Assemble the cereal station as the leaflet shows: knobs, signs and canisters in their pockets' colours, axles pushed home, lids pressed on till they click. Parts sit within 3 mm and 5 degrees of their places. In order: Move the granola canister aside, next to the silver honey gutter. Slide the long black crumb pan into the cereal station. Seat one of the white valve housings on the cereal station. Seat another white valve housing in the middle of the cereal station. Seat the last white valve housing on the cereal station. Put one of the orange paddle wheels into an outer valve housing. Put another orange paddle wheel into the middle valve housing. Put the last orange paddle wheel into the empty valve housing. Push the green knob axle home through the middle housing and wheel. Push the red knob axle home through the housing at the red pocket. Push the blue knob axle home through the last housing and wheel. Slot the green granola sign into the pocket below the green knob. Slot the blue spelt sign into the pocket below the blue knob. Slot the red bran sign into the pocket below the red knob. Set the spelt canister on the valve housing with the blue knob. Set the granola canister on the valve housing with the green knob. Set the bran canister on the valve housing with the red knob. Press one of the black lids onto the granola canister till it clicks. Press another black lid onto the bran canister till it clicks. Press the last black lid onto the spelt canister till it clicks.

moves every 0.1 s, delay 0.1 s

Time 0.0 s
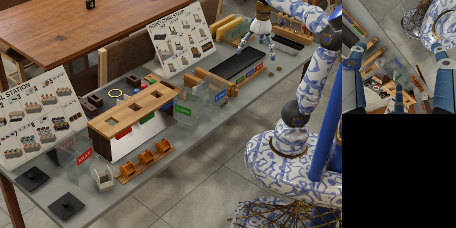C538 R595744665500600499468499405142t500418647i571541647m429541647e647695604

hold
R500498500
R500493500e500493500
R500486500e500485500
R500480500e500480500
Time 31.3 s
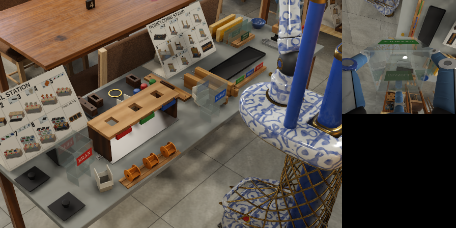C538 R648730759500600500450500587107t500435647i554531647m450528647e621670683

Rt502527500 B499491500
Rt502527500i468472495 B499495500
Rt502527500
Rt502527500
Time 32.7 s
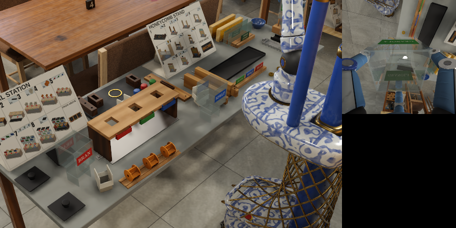C538 R650730761500600500450500587107t500435647i554531647m450528647e623670684

R506515510500491500500t502527500
R510528518500483500500t502527500
R513538524500474500500t502527500
R515543527500467500500t502527500i470471495
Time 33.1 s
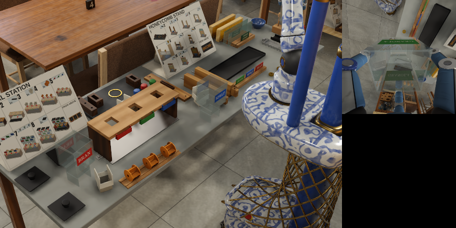C538 R653739766500600500435500576107t500435647i554531647m450529647e625675692

R516545529500462500500t502527500
R516546529500460500500t502527500
R515546529500460500500t502527500i470472495
R515546529501460500500t502527500
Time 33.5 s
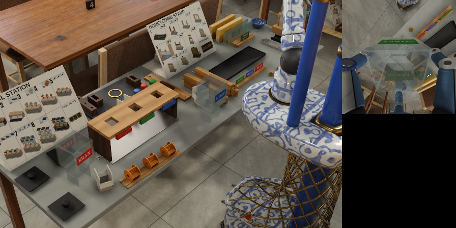C538 R660758778500600498405500531107t500435647i555530647m450529647e633688705

R516546530501462500500t502527500
R514542526501469500500t502527500m518488498
R511537521501476500500t502527500
R507530514501485500500t502527500i470471495
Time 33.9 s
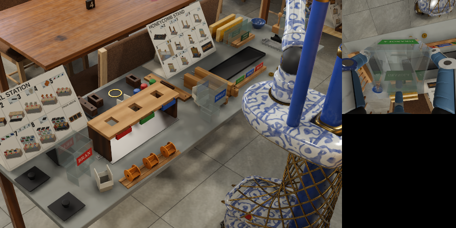C538 R666777790500600498402499481107t500435647i555530647m450529647e641706715

R504522507501492500500t502527500
R501513503t502527500
R500504500t502527500
Rt502527500
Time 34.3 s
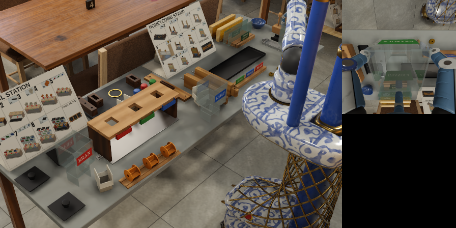C538 R667786793500600499405499470107t500435647i555530647m450529647e642710717

Rt502527500
Rt502527500
R499501501t502527500
R499502502t502527500
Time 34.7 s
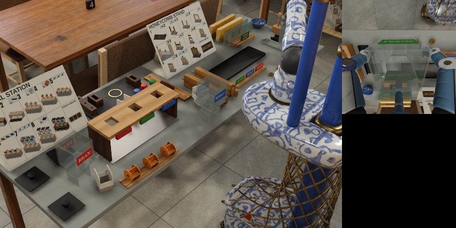C538 R667786793500600499405500470107t500435647i555530647m450529647e642710717

R498503502t502527500
R498503502t502527500m517488498
R498503502500501500500t502527500
R499504502t502527500
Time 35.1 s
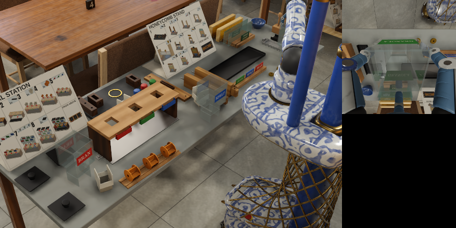C538 R666788794500600499404500471107t500435647i555530647m450529647e642712717

R499504502t502527500
R499504502t502527500
R498503502t502527500
R498503502500501501500t502527500
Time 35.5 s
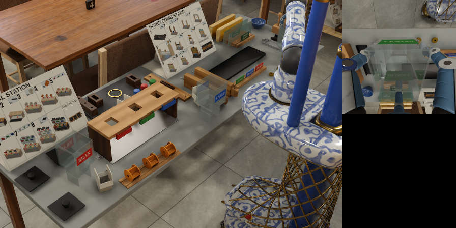C538 R666790795500600499404500471107t500435647i555530647m450529647e642714718

R498503502t502527500
R499504502t502527500
R499504501t502527500
R500504500t502527500
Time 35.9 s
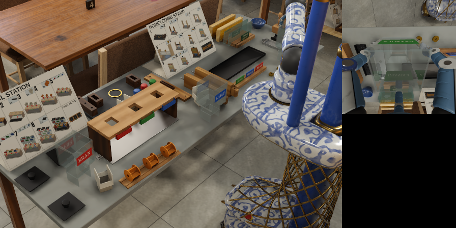C538 R665792795499600499404499472107t500435647i555530647m450529647e643717719

R500504500t502527500
R500504500t502527500
R500504500t502527500
R500504500t502527500
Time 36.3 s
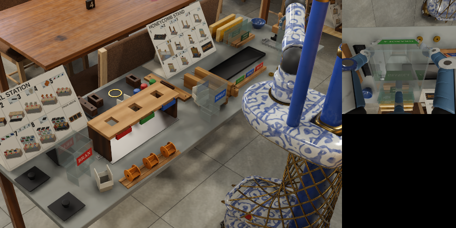C538 R665794795499600499404499472107t500435647i555530647m450529647e643717719

R500504500t502527500
R500505499t502527500
R500499500t502527500
Rt502528500
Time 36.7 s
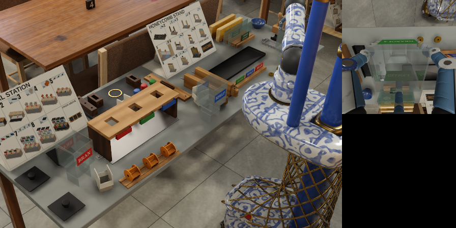C538 R665795795499600499404499472107t500435647i555530647m450529647e643718719

R500499500t502528500i470471495m516487499
Rt502528500
Rt502528500
Rt502528500
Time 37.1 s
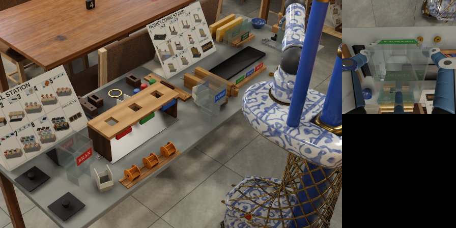C538 R665795795499600499404499472107t500435647i555530647m450528647e643718719

R500500500t501524500i473476497m514489499
Rt501510501i489490501m506496500
Rt500499500i501500500m499500500
Ri501500500m499500500
Rt500498500i501500500m498501500
Rt500499500i501500500m498501500
Rt500497500i503502500m496503500
Rt500492500i509506500m489506500
Rt500493500i508505500m490506500
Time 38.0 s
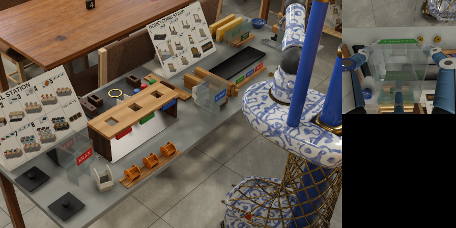C538 R665795796499600499404499472116t500430647i559532647m446531647e643718719

Rt500498500i503503500
hold
hold
Rt500501500
hold
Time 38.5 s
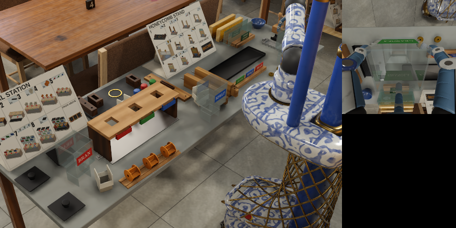C538 R665795795499600499404499472130t500427647i563537647m437536647e643718719

hold
R500491500
R500482500
R500475499
R500473499
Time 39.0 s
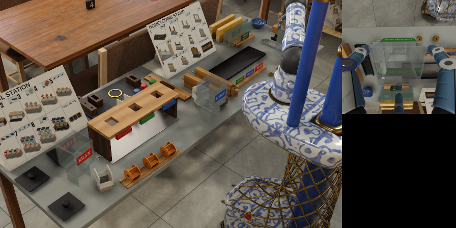C538 R665788795499600499404499472129t500427647i563537647m437536647e643715718

R500474500
R500479500
R500488499500500500500
hold
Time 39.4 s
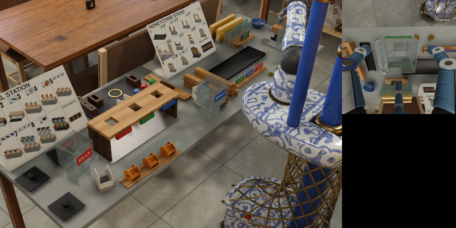C538 R665780795499600499404499472129t500427647i563537647m437536647e643713718

hold
hold
hold
hold
R491496495t500506500i496498500m504498500
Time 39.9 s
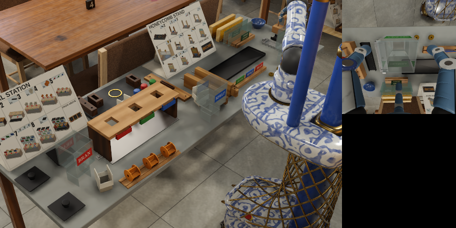C538 R665780795499600499404499472129t500427647i563537647m437536647e643713718

R481493489t500511500i491495500m509495500
R468493481t500511500i491495500m510495500
R458495474t500508500i491495500m510495500
R449500470502501502500t500505500i491495500m510495500
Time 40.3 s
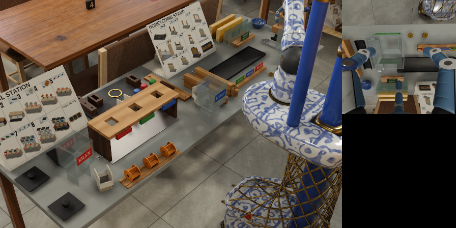C538 R653778788499600500404499472108t500439647i554531647m447531647e634697711

R445507469505503504500t500504500i491494500m510494500
R445516470507505506500t500505500i491494500m510494500
R446525471508506507500t500507500i490494500m510494500e480474476
R452532476508505508500t500508500i490494500m510494500e486486485
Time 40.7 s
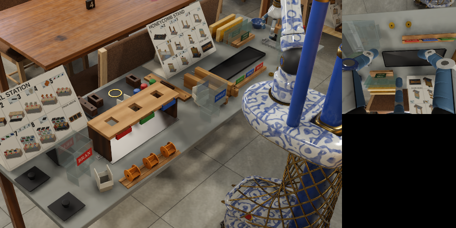C538 R630784775492599510403494478086t500445647i544525647m459524647e624681699

R457538481508503508500t500508500i490495500m510494500
R468538488506501506500t500508500i489494500m511494500
R479535495504500504500t500510500i489494500m511494500
R488530500t500512500i489494500m509494500
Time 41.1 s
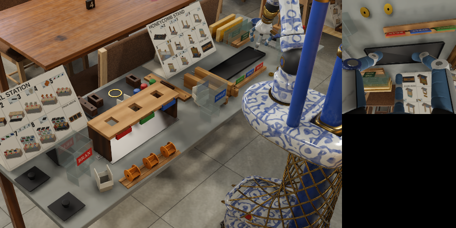C538 R616799770484597519403488480061t500455647i532518647m471517647e622682699

R494523502t500512500i495497500m505497500
R497512502t500512500i495497500m503498500
Rt500502500i496498499m504498499
Rt500508498i486492495m513493495
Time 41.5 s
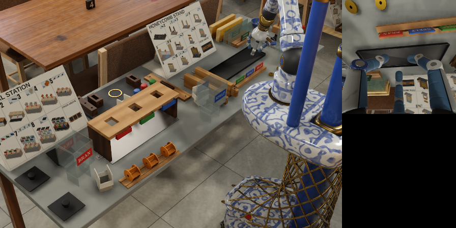C538 R614805770484597519403488480042t500468647i524514647m476514647e623685702

Rt500504500i499499500m501500500
Rt500506498i495497498m504498498
Rt500510497i492495496m508495496
Rt500501501i504502501m496502501
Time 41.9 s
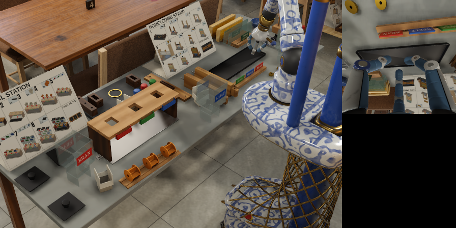C538 R614805770484597520403488480027t500475645i517510644m483510644e623685702

R501500501
hold
hold
Rt500499500
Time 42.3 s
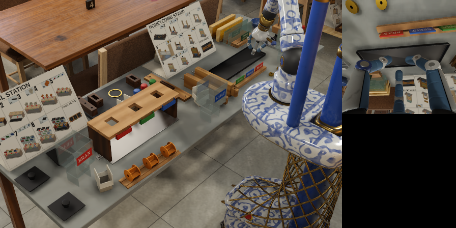C538 R614805770484597520403488480036t500474647i523513646m478513646e623685702

hold
R498505501
R496514504500501500500
R493525507
R490533509501502500500
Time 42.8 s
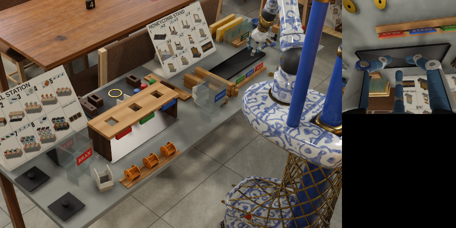C538 R613810772484597520403488481037t500473647i523513646m477513646e622689706

R490536509
R492535507
R495531505
R497524503
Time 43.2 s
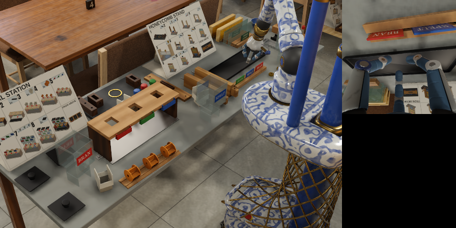C538 R610825775484597520402488482037t500473647i523513646m477513646e621700713

R499515501
R500506500
hold
hold
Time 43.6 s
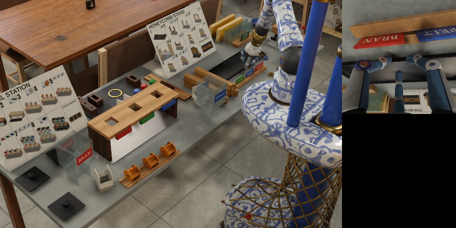C538 R609830775484597520402488482037t500473647i523513646m477513646e622703714

hold
R501501500
R501502499
R501503499
R500504499
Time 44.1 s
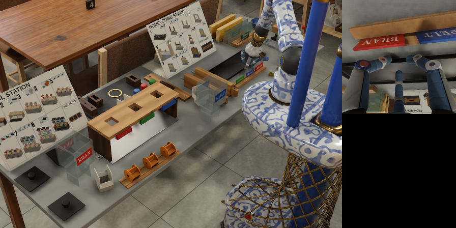C538 R609831775484597520402488482037t500473647i523513646m477513646e622704715

R500505500
R500505500
R500505500
R500505500
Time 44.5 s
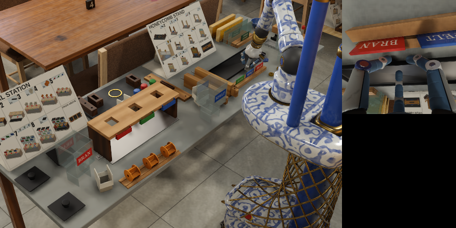C538 R609833775484597521402488482037t500473647i523513646m477513646e622705715

R500505500
R500505500
R500500500
Ri501500501
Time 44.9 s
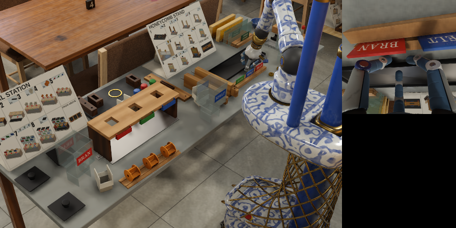C538 R610834775484597521402488482037t500473646i523513646m477513646e622706716

hold
hold
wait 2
R499500500t500505500i496498500m504498500
R499500501
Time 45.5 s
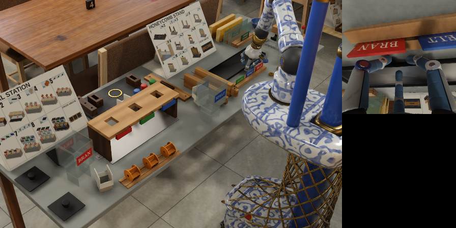C538 R609834775484597520402488482036t500474647i522513646m478513646e622706716

Rt500505500i496498500
R499500501t500505500i496498500m504498500
Rt500505500i496498500m504498500
R499499501t500505500i496498500m504498500
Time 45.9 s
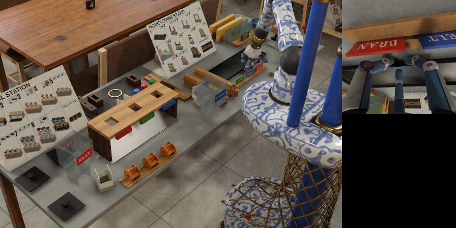C538 R609834775484597520402488482024t500481647i518510647m483510646e622706716

R499499501t500505500i496497500m504497500
Rt500505500i496497500m504497500
R499500501t500505500i495497500m504497500
Rt500505500i495498500m504498500
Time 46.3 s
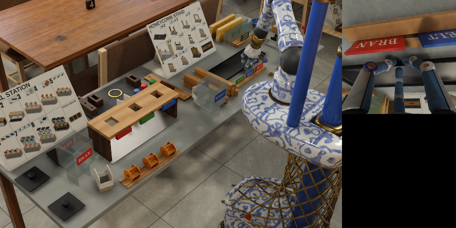C538 R609834776484597520402488482014t500487647i514507647m487507647e622706716

Rt500505500i494498500m504498500
Rt500505500i494498499m504498500
Rt500505500i494497499m504497500
Rt500501500i494497499m500500499
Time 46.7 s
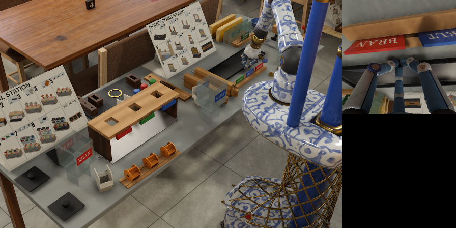C538 R609834776484597521402488482005t500492647i510505647m489506647e622706716

Ri494498499m500500499
Rt500506497i493497496m508495496
Rt500515492i483491488m520489489
Rt500522486i474486478m529483479
Rt500520487i475487480m527484480
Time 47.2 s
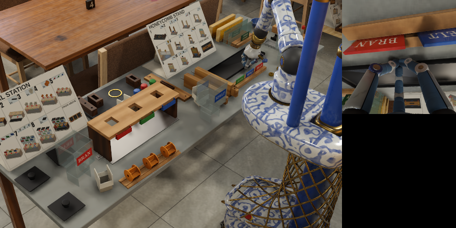C538 R609834776484597520402488482000t500494646i507502646m491506647e622706716

R499500501t500516490i480490485m521487484
Rt500515491m521487485
R499499501
hold
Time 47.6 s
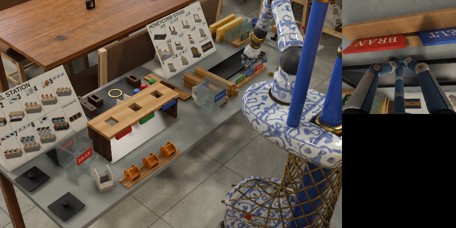C538 R608834776484597520402488482000t500495646i507502646m491506647e621707716

hold
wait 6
R500492500
R500484500
R500480500
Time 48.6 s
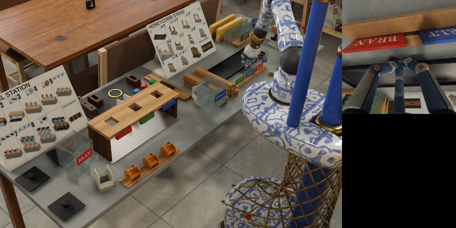C538 R608832776484597520402488482000t500495646i508502646m491506647e621704715

R500482500
R500487500t500518489i477490483m524484481
Rt500520487i474488480m526483478
Rt500522485i472487477m529481475
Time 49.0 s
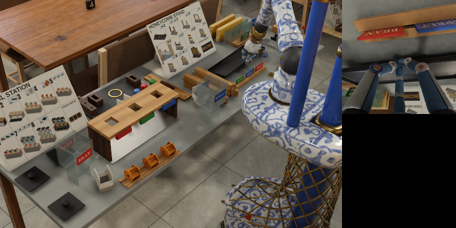C538 R608826776485597520402488482000t500495646i508502646m491507647e620701713

hold
R500498499
R500488499m528481476
R498476497
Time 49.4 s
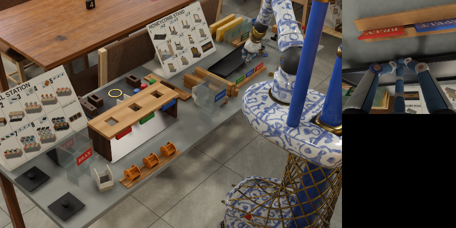C538 R608825776485597520402488482000t500495646i508501646m492507647e620699712

R494463492
R490456485500500501500
R483455475
R476457465
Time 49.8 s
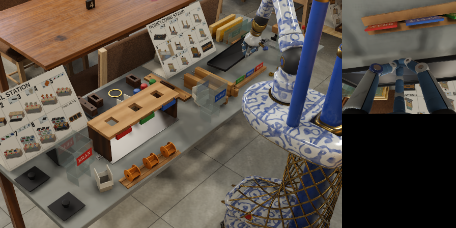C538 R605810772484597521402488483000t500495646i508501646m492506647e618686702

R471462457e481464459
R469466454e482467456
R467469452
R468472451
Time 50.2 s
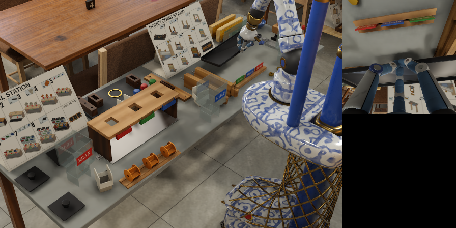C538 R593794754484596521402488482000t500495646i508501646m492506647e611672684

R468474450
R467475448
R468477447
R468479447
